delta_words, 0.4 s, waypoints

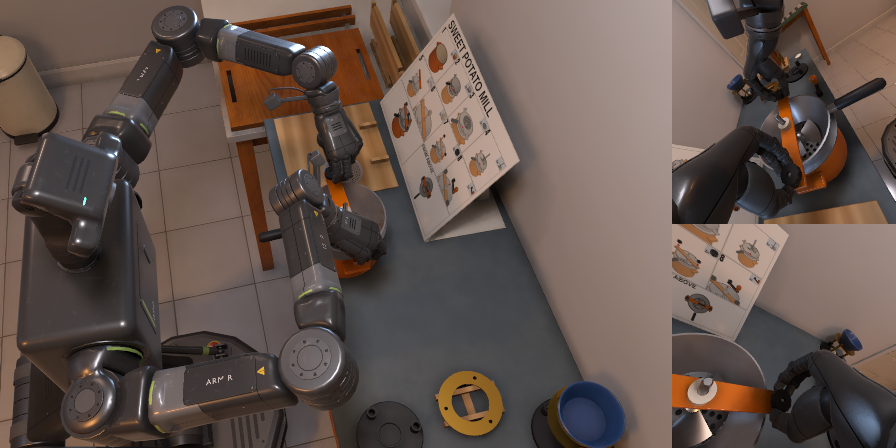R 53 1032 560, 3 100 -1, 99 -3 -12, 21, tips 15 29 124, 25 63 125, 6 66 125, -10 43 56, -22 42 51. L 5 1032 750, 1 100 -4, -47 4 88, 17, tips 9 -31 123, 23 -66 126, 6 -60 124, -10 -43 56, -22 -41 51. Base. Camera 1182, 1 86 52, 100 -1 0

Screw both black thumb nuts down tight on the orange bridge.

R near 1 cw 9 close 16t507518495i498491497m499493498r500500500l501499501 L left 1 up 1 near 1 cw 9 close 17t504487497i499515496m500504499r500500500l500500500 B500500500
